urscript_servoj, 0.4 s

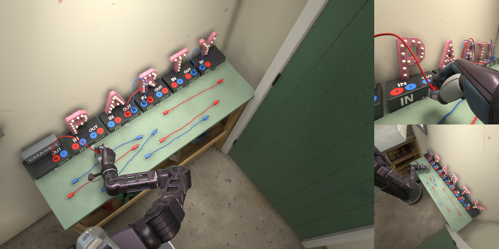R joints 23 41 -62 115 -32 -81 132, 505 -160 930, 73 20 -66, 53 -77 35, 7, tips 12 28 104, 20 46 105, 5 50 105, -9 36 47, -18 35 43. Torso joints 744. Base. Camera -17 -51 2285, 26 -34 -90, -62 -78 11
servoj([0.4083, 0.7174, -1.0789, 2.0114, -0.5632, -1.4146, 2.3124])
rq_move(232)
set_thumb([0.012, 0.028, 0.104])
set_index([0.020, 0.046, 0.105])
set_middle([0.005, 0.050, 0.105])
set_ring([-0.009, 0.036, 0.047])
set_little([-0.018, 0.035, 0.043])
set_torso([0.744])
set_base([0.000, 0.000, 0.0000])

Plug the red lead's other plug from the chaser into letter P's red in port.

servoj([0.2404, 0.3750, -0.8425, 1.8637, -0.8893, -1.4204, 2.3844])
rq_move(255)
set_thumb([0.014, 0.046, 0.098])
set_index([0.018, 0.037, 0.101])
set_middle([0.004, 0.041, 0.101])
set_ring([-0.009, 0.035, 0.047])
set_little([-0.018, 0.034, 0.043])
set_base([0.000, 0.000, -0.0001])
